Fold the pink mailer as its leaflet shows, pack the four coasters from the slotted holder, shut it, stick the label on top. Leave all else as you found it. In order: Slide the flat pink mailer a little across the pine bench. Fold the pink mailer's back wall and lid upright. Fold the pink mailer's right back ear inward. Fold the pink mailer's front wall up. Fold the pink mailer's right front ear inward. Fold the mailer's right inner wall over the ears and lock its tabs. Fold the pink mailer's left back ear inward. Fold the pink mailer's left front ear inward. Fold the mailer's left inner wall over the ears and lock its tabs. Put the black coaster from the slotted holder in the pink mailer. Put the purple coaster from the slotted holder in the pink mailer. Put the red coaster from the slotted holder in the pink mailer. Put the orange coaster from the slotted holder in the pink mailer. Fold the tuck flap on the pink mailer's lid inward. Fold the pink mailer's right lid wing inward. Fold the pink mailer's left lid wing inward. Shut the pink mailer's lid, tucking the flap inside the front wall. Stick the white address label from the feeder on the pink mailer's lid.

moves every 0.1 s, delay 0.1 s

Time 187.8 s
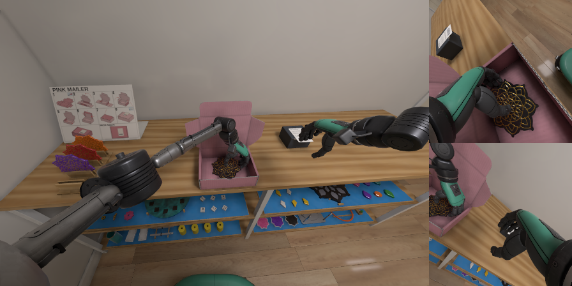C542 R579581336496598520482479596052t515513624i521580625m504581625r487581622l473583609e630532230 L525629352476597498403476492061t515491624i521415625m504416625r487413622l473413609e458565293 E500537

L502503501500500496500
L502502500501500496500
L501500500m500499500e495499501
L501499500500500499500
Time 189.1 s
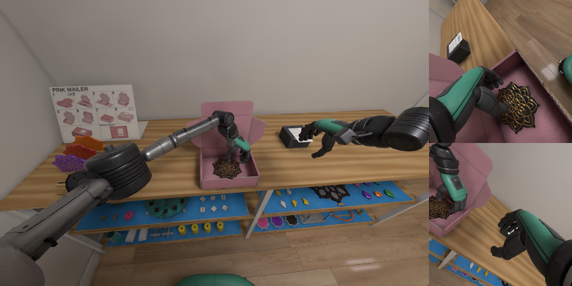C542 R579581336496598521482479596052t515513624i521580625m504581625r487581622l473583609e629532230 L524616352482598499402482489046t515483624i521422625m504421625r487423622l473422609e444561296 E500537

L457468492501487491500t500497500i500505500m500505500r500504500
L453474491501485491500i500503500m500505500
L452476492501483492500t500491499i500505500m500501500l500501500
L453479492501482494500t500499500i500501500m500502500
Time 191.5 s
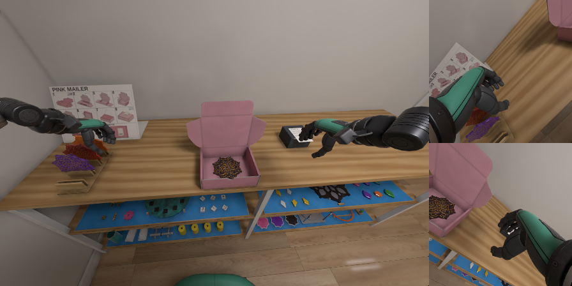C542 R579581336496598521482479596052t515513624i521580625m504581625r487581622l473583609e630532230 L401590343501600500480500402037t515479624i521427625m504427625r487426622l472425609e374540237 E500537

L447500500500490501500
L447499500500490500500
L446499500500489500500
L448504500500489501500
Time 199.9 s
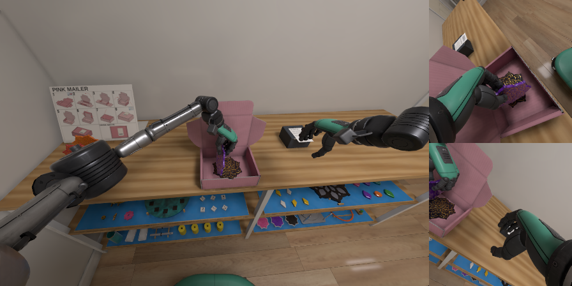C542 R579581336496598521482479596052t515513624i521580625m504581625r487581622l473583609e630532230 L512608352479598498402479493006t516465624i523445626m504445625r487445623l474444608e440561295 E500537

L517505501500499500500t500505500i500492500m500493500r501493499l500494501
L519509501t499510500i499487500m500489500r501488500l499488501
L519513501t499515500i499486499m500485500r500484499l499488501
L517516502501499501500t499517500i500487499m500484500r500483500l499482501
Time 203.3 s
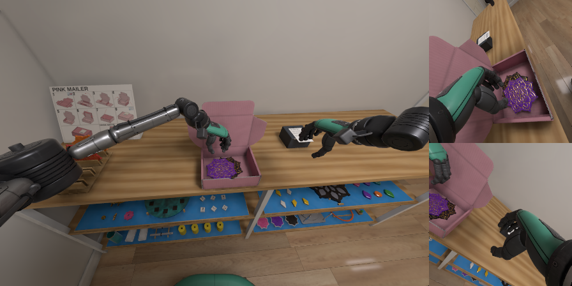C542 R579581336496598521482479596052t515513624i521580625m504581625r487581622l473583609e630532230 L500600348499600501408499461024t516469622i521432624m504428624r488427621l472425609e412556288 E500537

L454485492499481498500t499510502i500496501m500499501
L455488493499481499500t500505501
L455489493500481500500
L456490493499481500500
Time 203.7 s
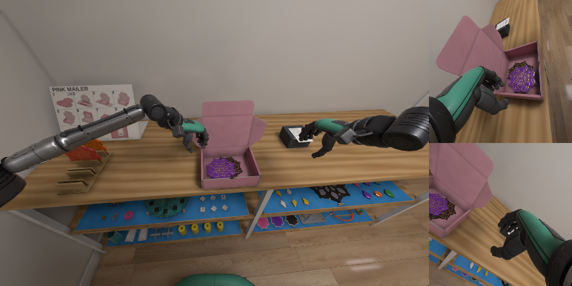C542 R579581336496598521482479596052t515513624i521580625m504581625r487581622l473583609e630532230 L481594345501600501423501436035t515478624i521428625m504428625r488427621l472425609e395553277 E500537

L455490493499482500500
L452491494499482501500
L449492496500483501500e476486470
L447494499500485500500e478485469
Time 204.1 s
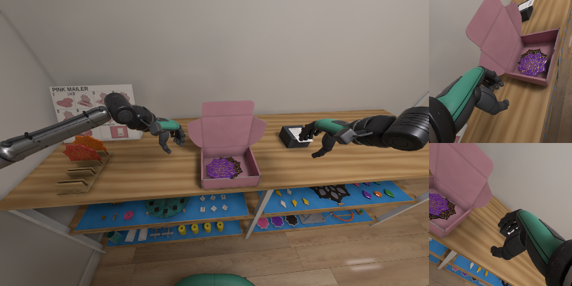C542 R579581336496598521482479596052t515513624i521580625m504581625r487581622l473583609e630532230 L460590342500600500443500418036t515478624i521428625m504428625r488427621l472425609e384548264 E500537

L445497501500488500500
L445499501499489500500
L445499502499489500500
L445498502500489501500
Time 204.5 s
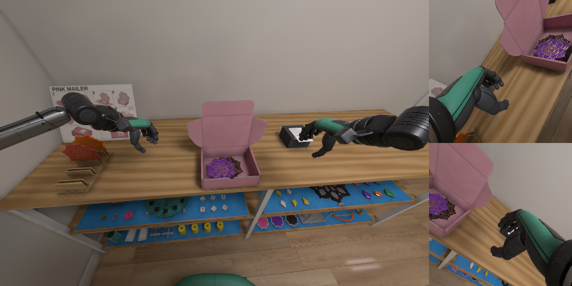C542 R579581335496598521482479596052t515513624i521580625m504581625r487581622l473583609e630532230 L437590343501600500459500409036t515478624i521428625m504428625r488427621l472425609e377544251 E500537

L445498501500489501500
L445499501500489500500
L445499502500489500500
L445499502500489500500
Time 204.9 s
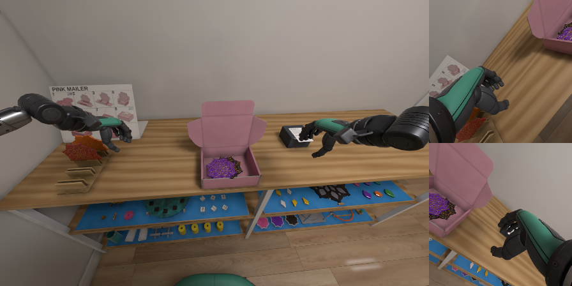C542 R579581336496598521482479596052t515513624i521580625m504581625r487581622l473583609e630532230 L416589344501600500472500404036t515478624i521428625m504428625r488427621l472425609e375541243 E500537

L445499502500489500500
L445498502500489501500
L446498503500489501500
L447500508500490500500
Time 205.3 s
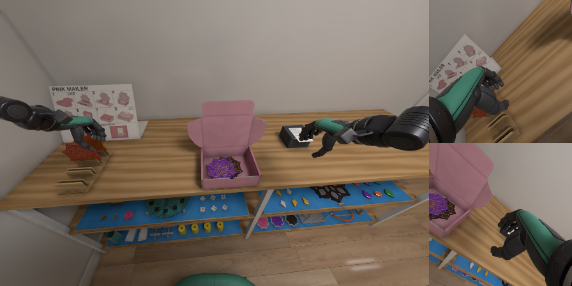C542 R579581335496598521482479596052t515513624i521580625m504581625r487581622l473583609e630532230 L389589345500600500490500400036t515478624i521428625m504428625r488427621l472425609e374539237 E500537

L448501513500491500500
L449502518500491501500
L450503521500491501500
L455509521500492501500e508507526
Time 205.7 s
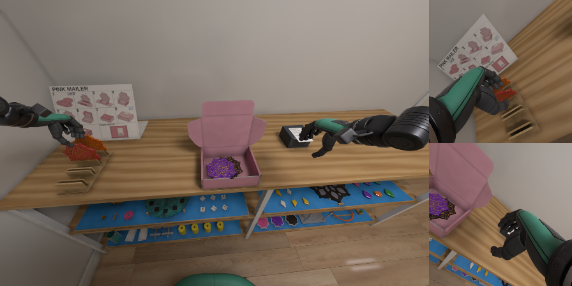C542 R579581335496598521482479596052t515513624i521580625m504581625r487581622l473583609e630532230 L367590352501600499504499400036t515478624i521428625m504428625r488427621l472425609e375542244 E500537

L462514519501494501500e509507525
L478510512501496501500e506504516
L493505504
hold
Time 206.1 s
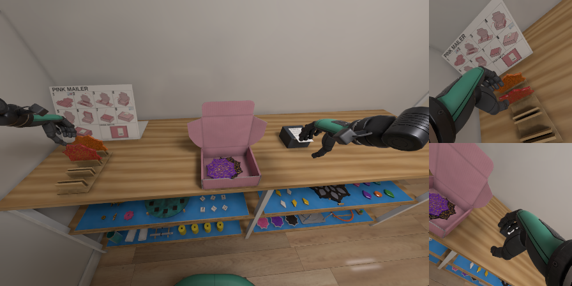C542 R579581335496598520482479596052t515513624i521580625m504581625r487581622l473583609e630532230 L356594358501600500510500401036t515478624i521428625m504428625r488427621l472425609e378544252 E500537

hold
hold
hold
hold
L500499501
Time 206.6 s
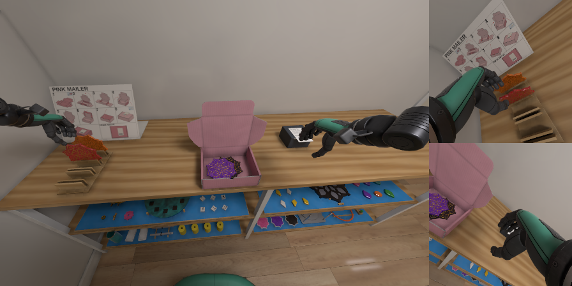C542 R579581335496598521482479596052t515513624i521580625m504581625r487581622l473583609e630532230 L357594358500600500510500400036t515478624i521428625m504428625r488427621l472425609e378544252 E500537

hold
hold
hold
L500510500t500496500i500505500m500505500r500505500l500505500
L500519500
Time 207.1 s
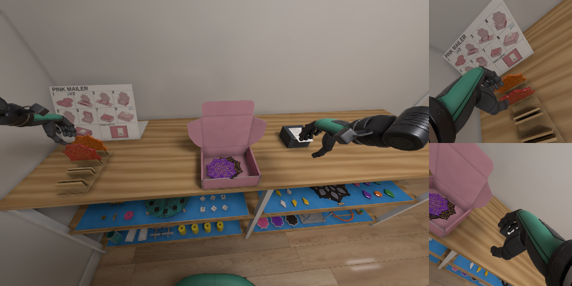C542 R579581336496598521482479596052t515513624i521580625m504581625r487581622l473583609e630532230 L357594358500600500510500401036t515478624i521428625m504428625r488427621l472425609e378544252 E500537

L500523501t500496500m500505500r500505500l500505500
L500523501t500496500i500505500m500505500r500505500l500505500
L500523500i500505500m500505500r500505500l500505500
L500521500t500497500m500505500r500505500l500505500
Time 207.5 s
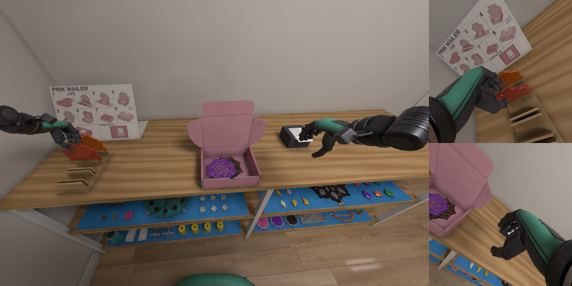C542 R579581335496598521482479596052t515513624i521580625m504581625r487581622l473583609e630532230 L357604358500600500510500400024t515473624i521434625m504434625r488434622l472432609e379547253 E500537

L500513500t500497500i500505500m500505500r500505500l501506500
Lt500496500i500505500m500505500r500505500l501506500
Li500505500m500505500r500505500l500505500
Lt500496500i500505500m500505500r500505500l500505500
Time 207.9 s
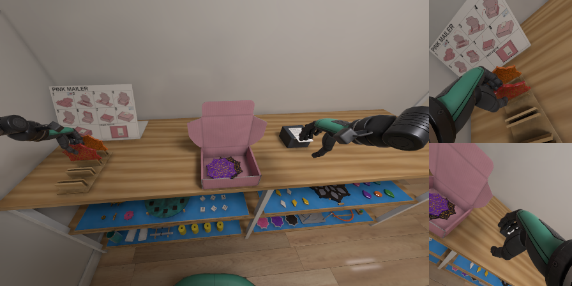C542 R579581335496598521482479596052t515513624i521580625m504581625r487581622l473583609e630532230 L357609358501600500510500401016t515470624i521440625m504440625r488439622l473438609e379548254 E500537

Lt500496500i500505500m500505500r500505500l500505500
Lt499496500i500505500m500505500r500505500l500505500
Lt499496500i500506500m500505500r500505500l500505500
Lt500496500m500500499r500500499
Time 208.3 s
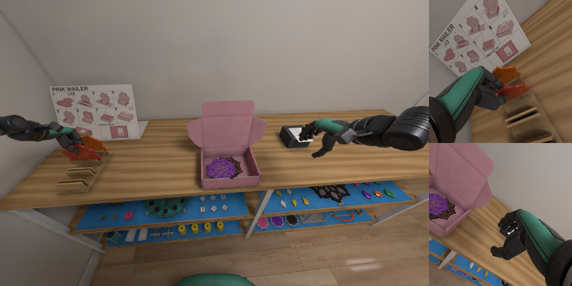C542 R579581335496598521482479596052t515513624i521580625m504581625r487581622l473583609e630532230 L357609358501600500510500401005t515466624i521446626m504445626r488445622l472445609e379548253 E500537

Lt501489496i499506497m501503498r500502499l500504500
L500499499t503477490i499511494m501506496r500504498
L500494499t504469484i499516491m501510495l501503499
L500487499t504470486l502504499
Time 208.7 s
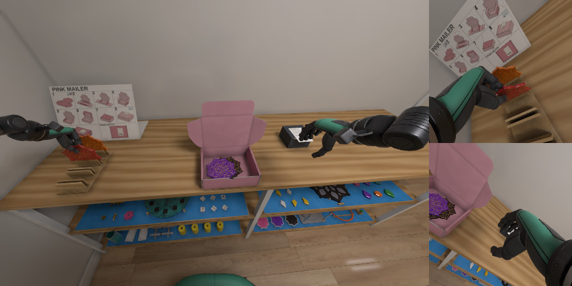C542 R579581335496598520482479596052t515513624i521580625m504581625r487581622l473583609e630532230 L357609358500600500510500400002t515464624i521447625m504446625r487446622l471447610e379548253 E500537

L500480500i497516493r501505498
L501477500i492515493m500508496l501502499
L501471500t501468485l501501499
L500466500i491515492m500507497l502501500
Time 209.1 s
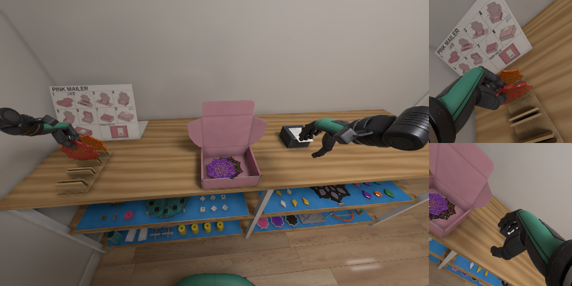C542 R579581336496598521482479596052t515513624i521580625m504581625r487581622l473583609e630532230 L357602358500600500510500400001t518465624i528449625m505448625r487447621l472450609e378546253 E500537

L499463500
L500466499
L501478499i492517492l502501499
hold
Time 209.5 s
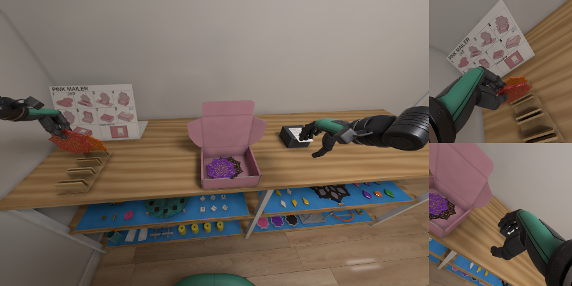C542 R579581335496598521482479596052t515513624i521580625m504581625r487581622l473583609e630532230 L356587358500600500510500401001t518465624i527449625m504448625r487447621l473450610e378543252 E500537

hold
L500500501
L503499498500501500500t501471486i496521489m500508496l502500500
L515499483500505500500
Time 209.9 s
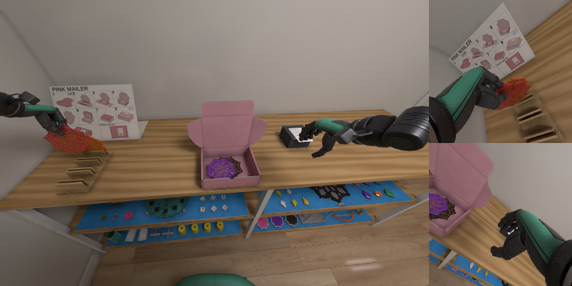C542 R579581335496598520482479596052t515513624i521580625m504581625r487581622l473583609e630532230 L357585358500600500510500400001t518463624i523446626m504448625r488449621l473451609e378542252 E500537

L529500468500509500500
L538500463500511500500t501471486i499520490l499500500
L544500468500512500500
L549501480499512499500
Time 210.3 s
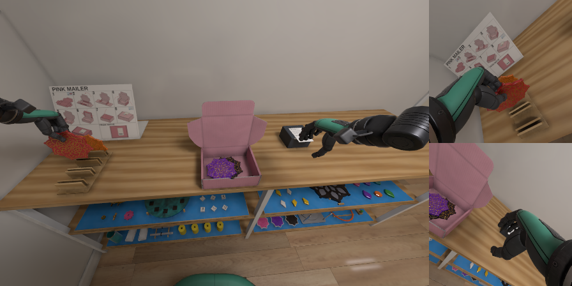C542 R579581336496598521482479596052t515513624i521580625m504581625r487581622l473583609e630532230 L369585346499600501497501400000t516462623i519446626m503448625r488450620l474451609e373538236 E500537

L553501491499512499500
L555501497499512499500
L555500499500512499500
L555499499500512499500t501472487r501500500
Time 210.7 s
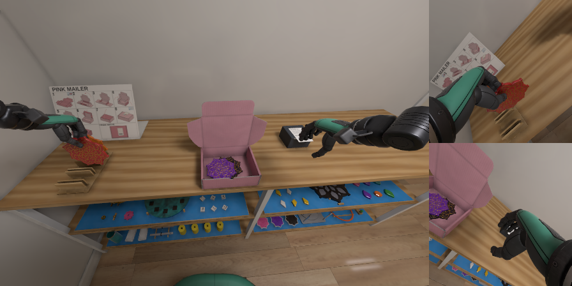C542 R579581335496598520482479596052t515513624i521580625m504581625r487581622l473583609e630532229 L392586342500600500479500402000t516462623i519445626m503448625r488450620l473450609e373537235 E500537

L555499499500512500500
L555500499499511500500
L555500500499511499500e504506520
L555499501500512499500e505505521
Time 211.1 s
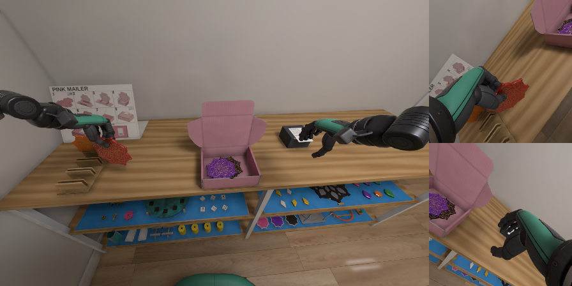C542 R579581336496598521482479596052t515513624i521580625m504581625r487581622l473583609e630532230 L415586341500600500463500407000t515462623i519445626m503448625r489449621l473450609e374540242 E500537

L555498501500513500500r499500500e507507525
L555500502499514500500e510509530
L554499504499515501500
L554498506499516501500
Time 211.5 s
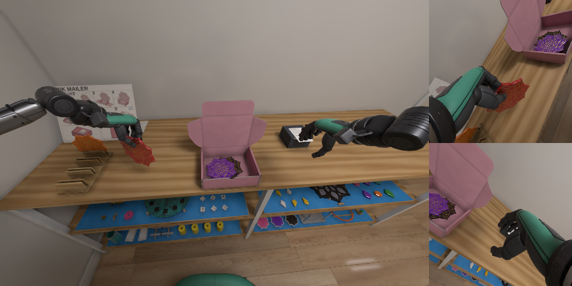C542 R579581335496598521482479596052t515513624i521580625m504581625r487581622l473583609e630532230 L439586342500600499445499416000t515462623i519445626m503448625r488449621l473450609e379544255 E500537

L554498507499517501500
L555498507498517501500
L554498507498517501500
L552499507499518501500
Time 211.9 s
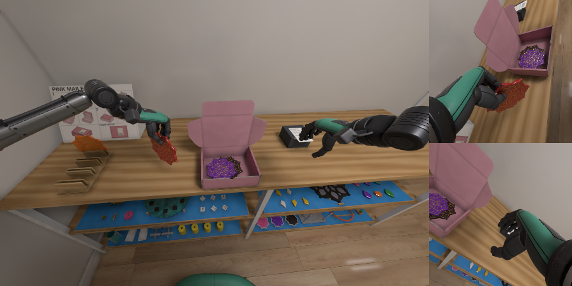C542 R579581335496598521482479596052t515513624i521580625m504581625r487581622l473583609e630532230 L462585344497600497426496433000t515462623i519445626m503448625r488449621l473450609e390548272 E500537

L550500506499519502500e533502534
L547502506499519502500e535500531
L544503506500518503500e536500528
L542504505500518503500e537499525
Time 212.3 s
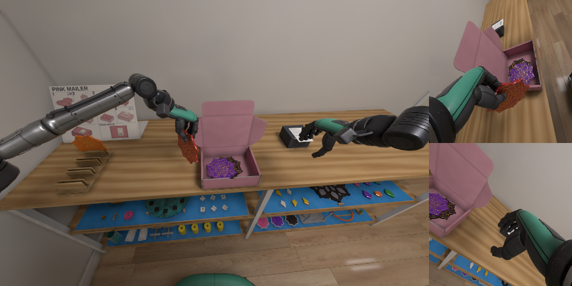C542 R579581336496598521482479596052t515513624i521580625m504581625r487581622l473583609e630532230 L483586347493600496410492456000t515462623i519445626m503448625r488449621l473450609e405549286 E500537

L541505505499518503500
L540506506499518503500t500473487i501521490
L537512506499518504500
L526527504499515505500
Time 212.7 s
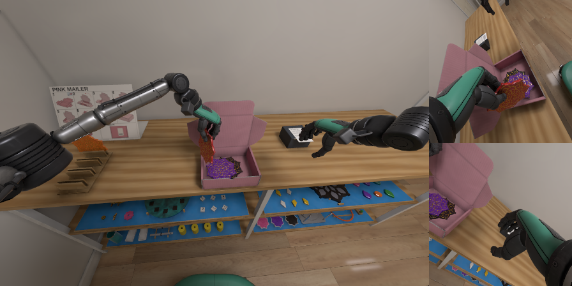C542 R579581336496598521482479596052t515513624i521580625m504581625r487581622l473583609e630532230 L501589350487599497402487482001t515462623i519446626m503448625r488449621l473450609e423549295 E500537

L515540502500511506500
L505540501501506505500
L500530500501503502500
L499516500
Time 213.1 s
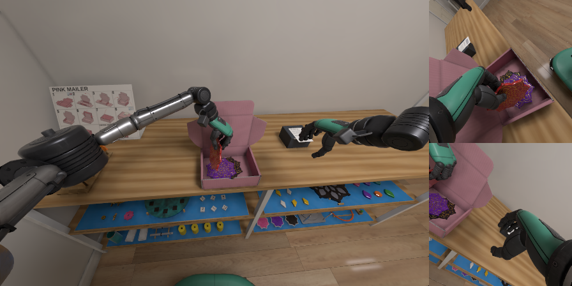C542 R579581336496598520482479596052t515513624i521580625m504581625r487581622l473583609e630532230 L506602351480598499402480496001t515462623i520446626m503448625r487448621l473450609e431553296 E500537

L500505500500500500500
L500499500
hold
hold
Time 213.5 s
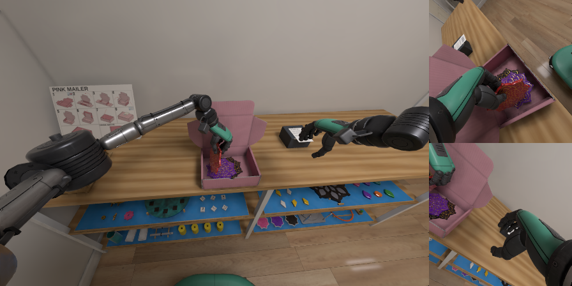C542 R579581336496598521482479596052t515513624i521580625m504581625r487581622l473583609e630532230 L506606351479598499402479497001t515462623i520446626m503448625r487448621l473450609e432555296 E500537

Lr500500501l499501500
hold
hold
Lr501504498l501501499
hold
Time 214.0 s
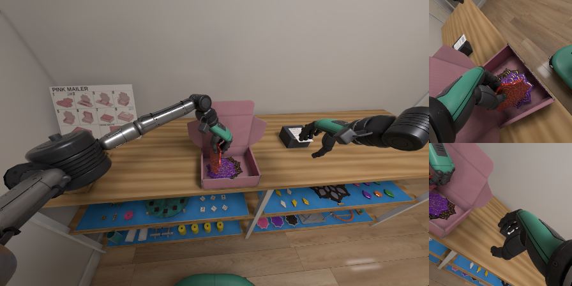C542 R579581336496598521482479596052t515513624i521580625m504581625r487581622l473583609e630532230 L506606351480598499402480497001t515462623i520446626m503448625r487448622l472451609e432555296 E500537

hold
L503498501500498500500t499486495i500511496m501504498r500501500
L506498502500497500500t499500500i500501500m500500501r500499501l499500501
L510499502t500501500i500499500m500499500r500498500l499499501
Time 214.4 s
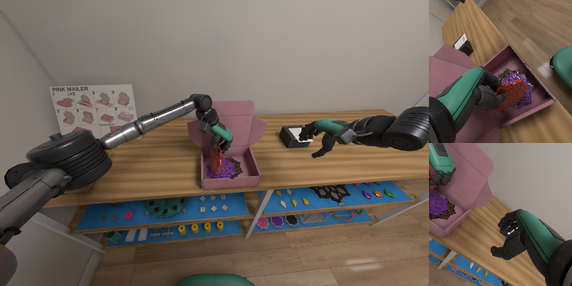C542 R579581336496598521482479596052t515513624i521580625m504581625r487581622l473583609e630532230 L507606351480598499402480495002t515463624i521445626m503447626r488449622l473451609e433555296 E500537

L512500501500499500500t500501500i499498500m500498500r500498500l499498500
L515502501t500501499i500498499m500498499r500497500l500497500
L517505502500499500500t500502499i500497499m500497499r500497500l500496500
L519510502t500508500i500489500m500490500r500489500l500490500e518499502
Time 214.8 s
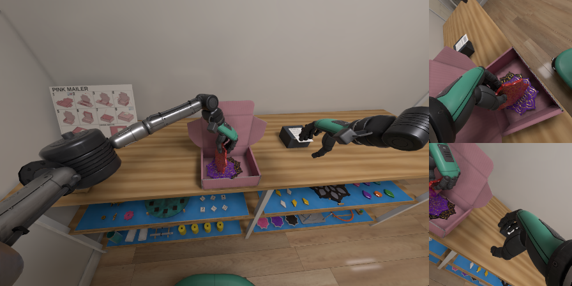C542 R579581336496598521482479596052t515513624i521580625m504581625r487581622l473583609e630532230 L514607352480598498402479494007t515465623i520443625m503445625r488446622l472448609e439555297 E500537

L519513501501499501500t500513501i500487500m500485500r500485500l500482500
L517516501501499501500t500517501i501484500m501487500r500481500l500481501
L515518501500499502500t500518501i501484500m501487500r500481500l500479501
L512519501500499502500t500514500i501487500m501485500r500488500l499483500
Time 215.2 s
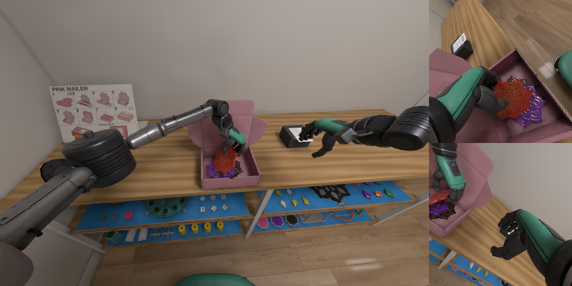C542 R579581335496598521482479596052t515513624i521580625m504581625r487581622l473583609e630532230 L521614353478597498403477492040t515482624i521425626m504429625r488426622l472426610e448556297 E500537

L510519501500500502500t500508500i500492500r500490500l500488499
L507519501t500503500m500492500
L505517500501500500500
L503514500501500499500m500499500
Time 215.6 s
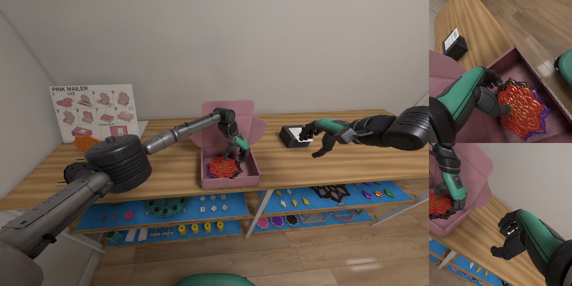C542 R579581335496598521482479596052t515513624i521580625m504581625r487581622l473583609e630532230 L524622353476597497403476492058t515490624i521417626m504417625r488416622l472414609e454558296 E500537

L502512500501500498500
L502509500500500498500
L502506500500500497500
L503503500501500495500
